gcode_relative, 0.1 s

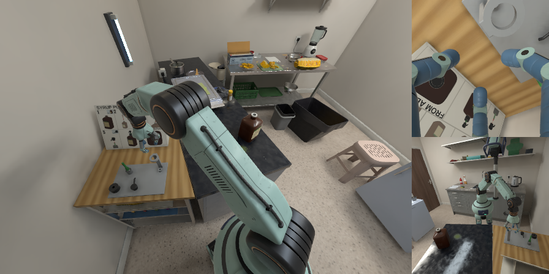R 586 227 995, 3 2 -100, 0 100 2, 52, tips 0 -34 147, 30 17 146, -29 17 146. Base. Camera 38 173 1569, 59 -31 -74, -47 -88 0

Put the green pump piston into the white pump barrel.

G91 G1 X2.9 Y26.1 Z-3.1
